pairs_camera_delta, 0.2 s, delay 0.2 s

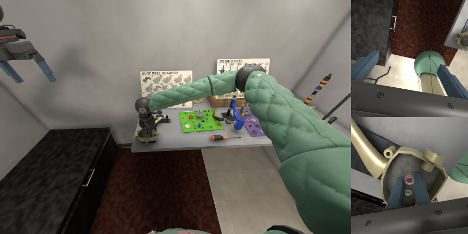R -165 99 757, -1 75 66, 68 48 -55, 17. L -533 -145 456, 0 75 66, 100 -4 5, 110. Base. Head -4 41. Camera 1426, 0 -75 -66

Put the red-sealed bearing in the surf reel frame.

R: position x=+0 y=+7 z=+6 grip=-17 | L: position x=+0 y=+0 z=+0 | base forward=+0 left=+0 turn_left=+0.0
